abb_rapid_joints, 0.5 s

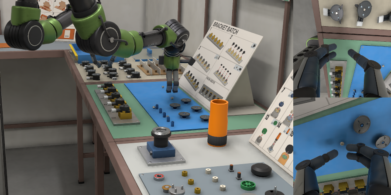R joints -32 21 71 31 -67 127, 529 124 835, 0 -1 -100, -18 -98 1, 17, tips 0 -18 129, 12 17 131, -12 17 131. L joints 46 -19 126 29 -79 134, 331 400 889, 0 0 -100, 100 -4 0, 28, tips 0 23 145, 12 -22 147, -12 -22 147. Torso joints 675. Base. Camera 13 -1514 1311, 24 93 -28, 97 -25 2
T_ROB_R: MoveAbsJ [-32.4,21.3,71.3,30.7,-66.8,126.7], vmax, fine, tool0;
T_ROB_R: g_MoveTo 17.3;
T_ROB_R: Set_thumb [0.0,-17.6,129.4];
T_ROB_R: Set_index [11.5,16.8,130.5];
T_ROB_R: Set_middle [-11.5,16.8,130.5];
T_ROB_L: MoveAbsJ [45.7,-18.7,125.5,29.5,-78.9,133.6], vmax, fine, tool0;
T_ROB_L: g_MoveTo 28.0;
T_ROB_L: Set_thumb [0.0,23.2,145.1];
T_ROB_L: Set_index [11.5,-21.8,146.8];
T_ROB_L: Set_middle [-11.5,-22.0,146.6];
Set_torso [675.4];
Set_base [0.0,0.0,0.0];

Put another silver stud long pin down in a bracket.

T_ROB_R: MoveAbsJ [-32.4,21.3,70.8,30.9,-66.1,126.3], vmax, fine, tool0;
T_ROB_R: g_MoveTo 17.7;
T_ROB_R: Set_thumb [0.0,-17.6,129.3];
T_ROB_R: Set_index [11.5,16.9,130.4];
T_ROB_R: Set_middle [-11.5,16.9,130.5];
T_ROB_L: g_MoveTo 27.8;
T_ROB_L: Set_thumb [0.0,22.4,145.1];
T_ROB_L: Set_index [11.5,-22.6,147.0];
T_ROB_L: Set_middle [-11.5,-21.9,146.6];
Set_base [0.1,0.0,0.0];
